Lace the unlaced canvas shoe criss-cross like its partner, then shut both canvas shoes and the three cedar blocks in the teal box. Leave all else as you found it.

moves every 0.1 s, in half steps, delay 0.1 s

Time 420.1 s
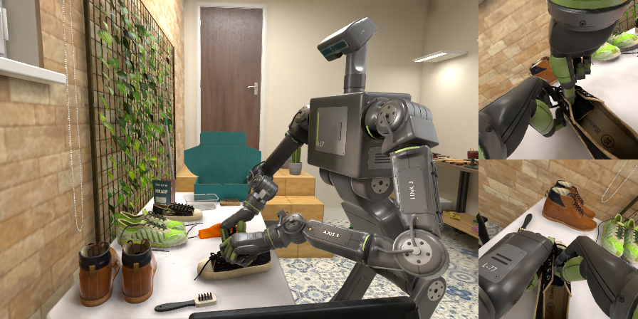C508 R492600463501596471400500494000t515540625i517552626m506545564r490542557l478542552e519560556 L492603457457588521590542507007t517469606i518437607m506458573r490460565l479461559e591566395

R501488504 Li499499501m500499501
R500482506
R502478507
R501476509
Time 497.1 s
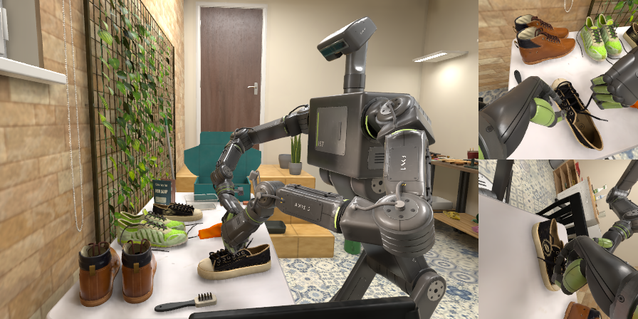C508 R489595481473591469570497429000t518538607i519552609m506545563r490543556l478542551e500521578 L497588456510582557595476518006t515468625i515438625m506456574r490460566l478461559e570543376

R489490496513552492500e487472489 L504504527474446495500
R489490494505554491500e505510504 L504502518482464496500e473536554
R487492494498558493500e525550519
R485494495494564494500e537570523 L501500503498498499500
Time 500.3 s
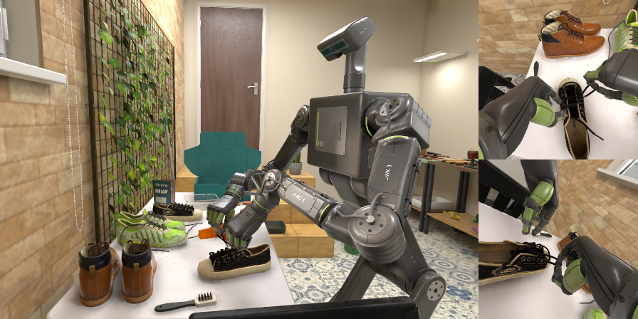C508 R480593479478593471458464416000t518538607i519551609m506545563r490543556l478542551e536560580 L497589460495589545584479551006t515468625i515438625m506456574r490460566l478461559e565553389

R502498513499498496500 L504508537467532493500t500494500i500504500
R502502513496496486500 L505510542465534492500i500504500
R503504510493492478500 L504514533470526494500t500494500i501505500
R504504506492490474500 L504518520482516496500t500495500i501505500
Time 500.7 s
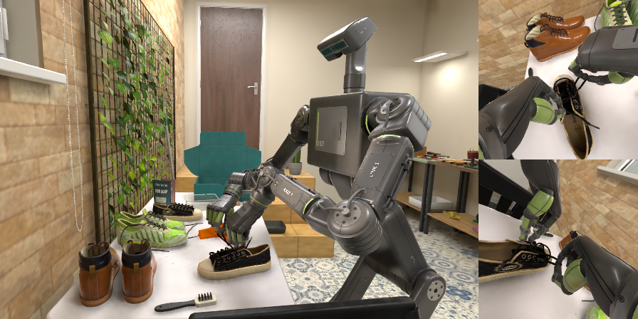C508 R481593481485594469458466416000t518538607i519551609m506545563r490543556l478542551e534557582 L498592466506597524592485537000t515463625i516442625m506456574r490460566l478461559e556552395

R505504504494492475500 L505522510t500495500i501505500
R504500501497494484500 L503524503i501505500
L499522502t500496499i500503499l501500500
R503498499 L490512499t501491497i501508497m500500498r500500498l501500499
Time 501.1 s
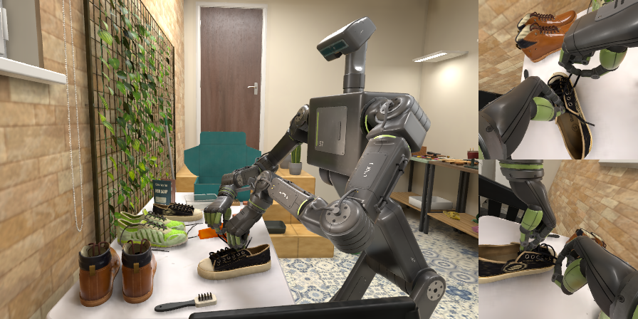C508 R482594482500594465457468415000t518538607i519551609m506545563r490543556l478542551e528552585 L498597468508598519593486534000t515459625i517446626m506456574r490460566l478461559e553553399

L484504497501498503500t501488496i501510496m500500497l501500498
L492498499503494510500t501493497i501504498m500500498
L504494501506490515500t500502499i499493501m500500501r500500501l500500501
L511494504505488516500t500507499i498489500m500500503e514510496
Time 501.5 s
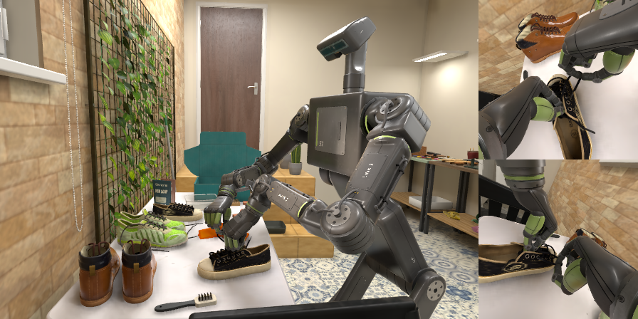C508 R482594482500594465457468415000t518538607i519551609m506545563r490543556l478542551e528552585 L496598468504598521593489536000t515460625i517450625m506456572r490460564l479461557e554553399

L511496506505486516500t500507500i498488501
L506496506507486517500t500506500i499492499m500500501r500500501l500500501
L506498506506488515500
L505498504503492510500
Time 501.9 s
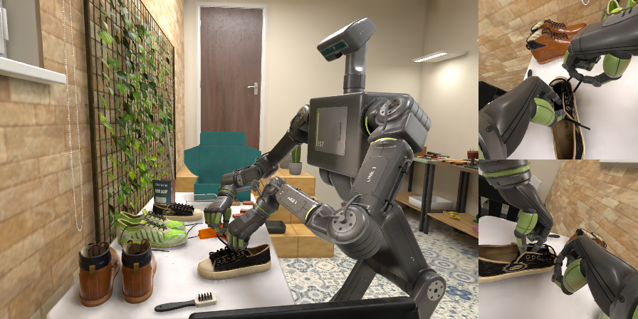C508 R482594482500594465457468415000t518538607i519551609m506545563r490543556l478542551e528552585 L497597470490596525589498545004t514467624i516440625m506456575r490460566l479461559e558556399

Li500498500
hold
hold
Lt501501500
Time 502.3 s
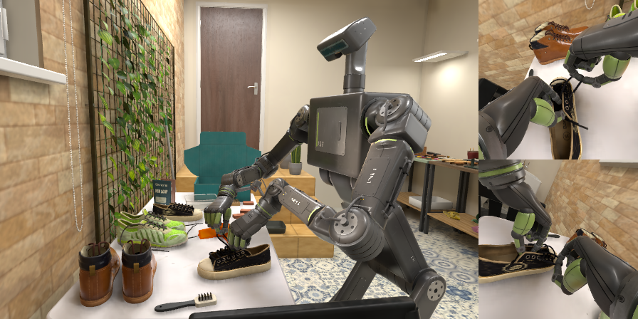C508 R482594482500594465457468415000t518538607i519551609m506545563r490543556l478542551e528552585 L497597470486596526588500547005t515467624i516439625m506456574r490460566l479461560e559558400

L502498501500502500500
R504498499 L499496502498508499500
R507498498 L497496503496514499500
L497496503496516499500i499499501
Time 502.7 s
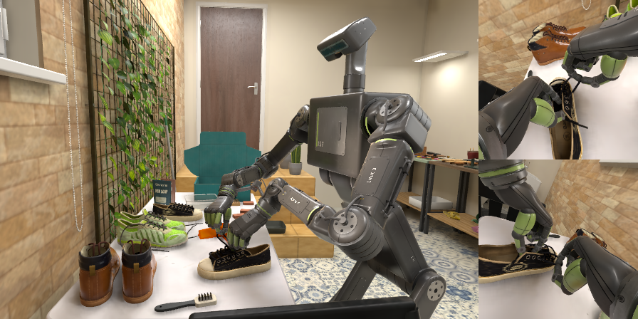C508 R482594482500594465457468415000t518538607i519551609m506545563r490543556l478542551e528552585 L497597471488596525590500543006t515468624i516438625m506456574r490460566l479461560e559557400

L499496504496516499500
L499496502498510499500
hold
Lt501500501
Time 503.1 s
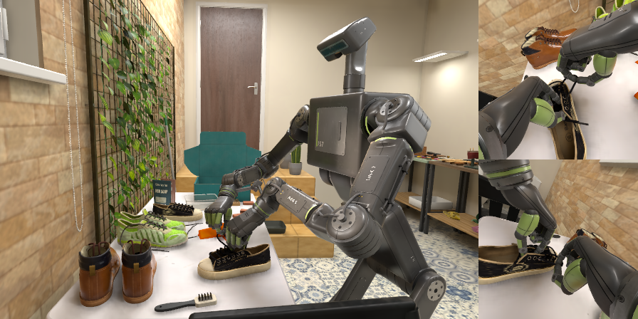C508 R482594482500594465457468415000t518538607i519551609m506545563r490543556l478542551e528552585 L496597471491597524594500535006t515468624i515438626m506456574r490460566l479461560e557555398

Li500501500
R503500499
R505502498 Lt501499500
R506504496 Li500500499
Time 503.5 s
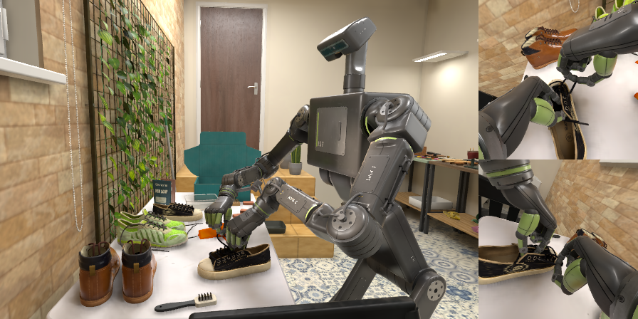C508 R482595481500594465457468415000t518538607i519551609m506545563r490543556l478542551e528552585 L496597471491597524594500535006t515469625i515439626m506456574r490460566l479461560e557555398

R506502496
R506502496 Lt501499499
R506502496
R506502496
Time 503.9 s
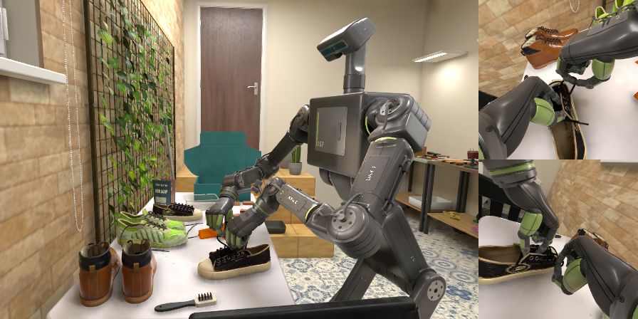C508 R483596481500594465457468415000t518538607i519551609m506545563r490543556l478542551e529553584 L496597471491597524594500535005t515468625i516440625m506456574r490460566l479461560e557555398

R508502494
R510504495496502499500 Lt501499500
R510508497486508491500
R509512499477512482500
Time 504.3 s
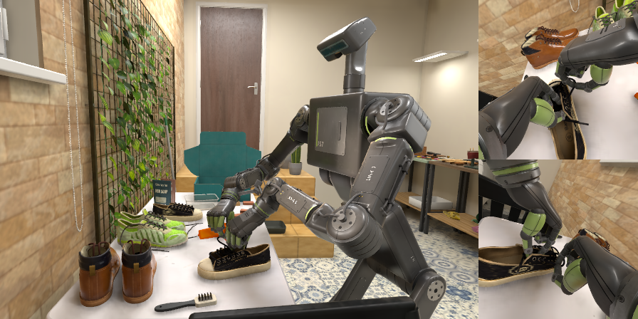C508 R485597480501593463456467417000t518538607i519551609m506545563r490543556l478542551e530554583 L496597471491597524594500535005t515468624i516440625m506456574r490460566l479461560e557555398

R511514499474512478500
R511516498477510482500
R512512489485506489500
R515510482492502493500
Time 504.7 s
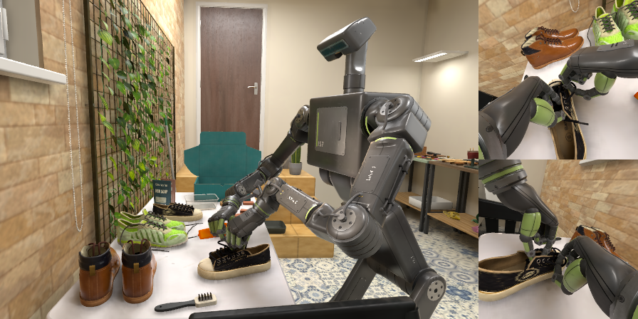C508 R487600479509584447444460427000t518538607i519551609m506545563r490543556l478542551e533554585 L496597471491597524594500535005t515468624i516440625m506456574r490460566l479461560e557555398

R517510476496498494500
R516510478496496494500
R508504488
hold
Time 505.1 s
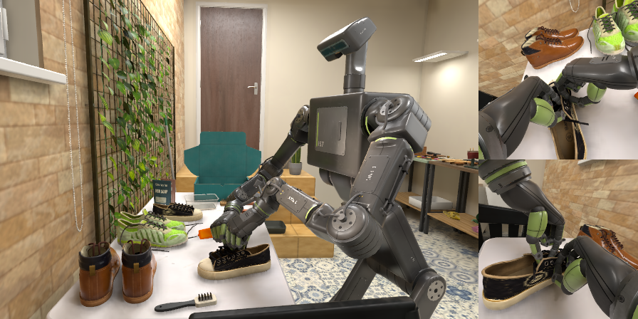C508 R490602474513581443443459428000t518538607i519551609m506545563r490543556l478542551e533557582 L496597471491597524594500535005t515468624i516439625m506456574r490460566l479461560e557555398

Li500499501
hold
hold
hold
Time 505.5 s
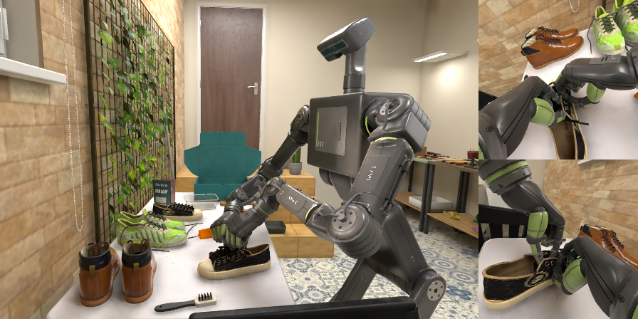C508 R490602474514581443444459428000t518538607i519551609m506545563r490543556l478542551e533557582 L496597471491597524594500535005t515468624i516439626m506456574r490460566l479461560e557555398

hold
hold
L503506497
L504510495t501494500i501506500
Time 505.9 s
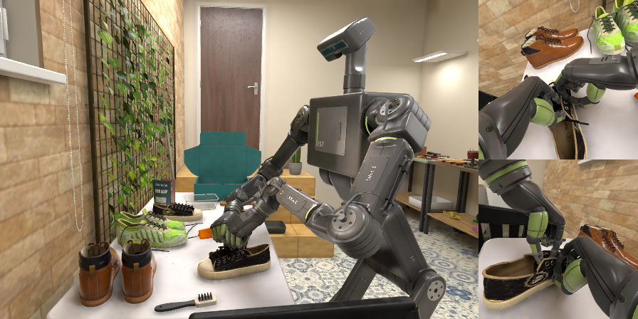C508 R490602474514581443444459428000t518538607i519551609m506545563r490543556l478542551e533557582 L496597471491597524594500535005t515468624i516439626m506456574r490460566l479461560e557555398

L504508495t500495500
Lt500495500i501507500
Lt499495500i500506500
Li501506499
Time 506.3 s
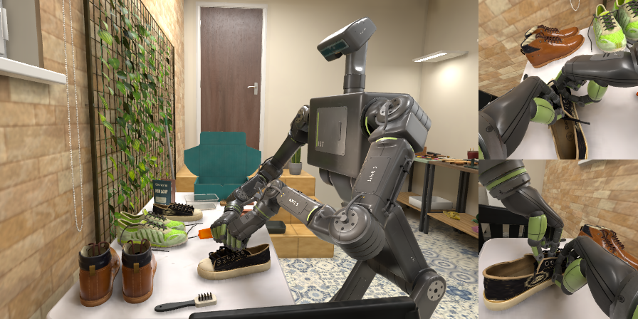C508 R490602474514581443444459428000t518538607i519551609m506545563r490543556l478542551e533557582 L497598471491597524594500535000t515463625i516445626m506456574r490460566l479461560e558556398

Lt500495500i501508498
Lt500492499i501504499
Lt500493499
Lt500491497i501509497m500500499r500500499l500500499
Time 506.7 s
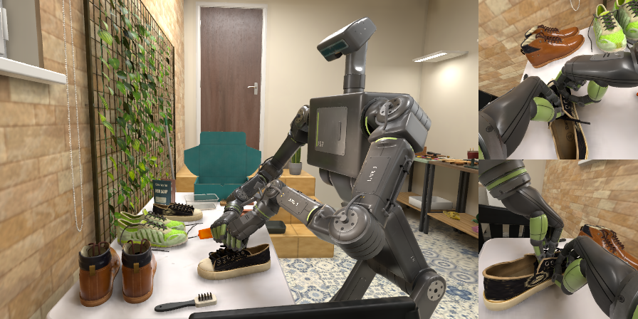C508 R490602474514581443444459428000t518538607i519551609m506545563r490543556l478542551e533557582 L497598471491597524594500535000t515461626i517446626m506456574r490460566l479461560e558556398

Lt501489496i502513496m500500497r500500497l501500497
Rt500504497i500497497m500499503r500499502l500499501
Rt500498499i499505499m500498507r500499503l501498505 Lm500500497r500500497
Rt500494499i499510499m500499507r500498508 Lm500500497r500500497l500500498
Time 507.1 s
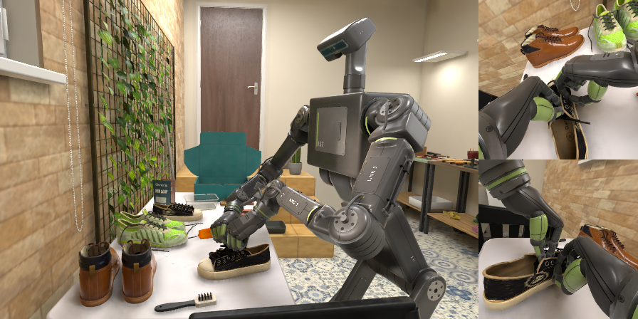C508 R490602474514581443444459428000t517538607i519552608m506544564r490542557l478541551e533557582 L497598471491597524594500535000t515460625i517447626m506456572r490460564l479461557e558556398

Rt500493501i499511500r500499505 Li501511496m500500497l500500498
Rt500494500i499509500m500500502 Lm500500497r500500497l500500498
Rt500498500i499506500m500500502r500500502l500500502 Lm500500497r500500497l501499498
Ri499504500m500500504 Lm500500497l501499498
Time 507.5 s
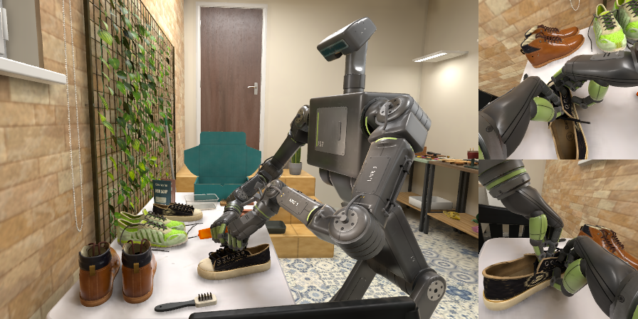C508 R490602474514581443444459428007t517531606i518563607m506543570r490541563l479540556e533557582 L497598471491597524594500535000t515460625i517447626m506456568r490460560l479461555e558556398

Rr500500502 Lm500500497r500499498l500499498
Ri500501501r500500502l500500502 L503490499
Ri500500501m500500501 L503482497m500499498
Ri500499501 L502478494r499499499l500499499
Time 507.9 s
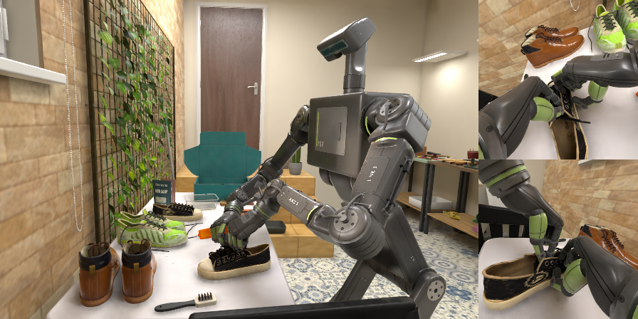C508 R490602474514581443444459428008t517531606i518566607m506543574r490540565l478540558e533557582 L497597471491597524594500535000t515460625i517447626m506456565r490459558l479459552e558556398

Rl501499501 L503478492
Ri500498500 L505476491r500499499e494488487
L505472491t501488496i502513495r500499499
Ri500498500 L506472489t501485495i502515494
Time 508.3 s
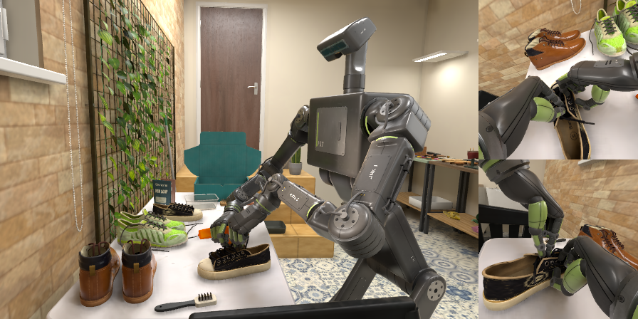C508 R490602474513581443444459428007t517531606i518564608m506543574r490540566l479539560e533557582 L497593469491597524594500535000t515461625i517447626m506455564r490458557l478459552e557554396

L505474487t502484494i503517493m500500499r500499499
L503484491500502500500t502482494i503519493
Ri500499500 L503490497t502481493i503520492l500500499
Lt501481492i499520491
